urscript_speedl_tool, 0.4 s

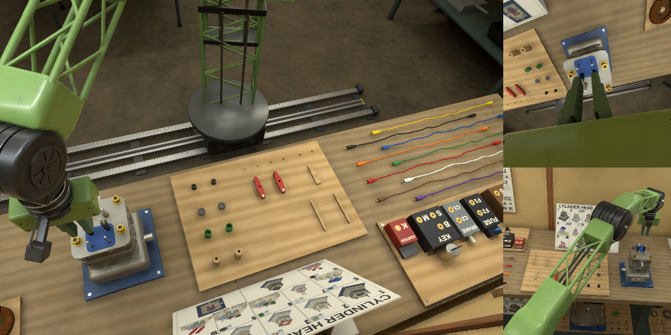R -260 588 213, 0 100 0, -95 0 -31, 16. Base. Camera 864, 8 85 53, 100 -9 0

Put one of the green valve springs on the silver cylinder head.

speedl(in_tool([-0.017, -0.199, 0.049, 0.00, 0.00, 0.56]), a=5)
rq_move(177)
set_base([0.000, 0.000, 0.000])
